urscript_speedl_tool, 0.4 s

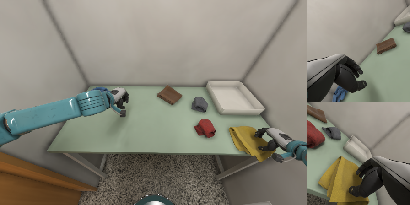R 505 507 232, 5 98 19, 25 -20 95, 41, tips 16 19 125, 21 74 125, 4 75 125. L -146 402 379, 4 96 26, -16 26 -95, 20, tips 15 -29 124, 21 -64 125, 4 -64 125. Base. Head -5 46. Camera 1366, 0 72 69, 100 0 0

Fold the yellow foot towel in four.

speedl(in_tool([-0.007, -0.089, -0.028, -0.49, -0.04, 0.08]), a=5) # right
rq_move(147) # right
set_thumb([0.000, 0.000, 0.000]) # right
set_index([0.000, 0.000, 0.000]) # right
set_middle([0.000, 0.000, 0.000]) # right
speedl(in_tool([0.000, 0.000, 0.000, 0.00, 0.00, 0.00]), a=5) # left
rq_move(202) # left
set_thumb([0.000, 0.000, 0.000]) # left
set_index([0.000, 0.000, 0.000]) # left
set_middle([0.000, 0.000, 0.000]) # left
set_base([0.000, 0.000, 0.000])
set_head([0.00, 0.00])
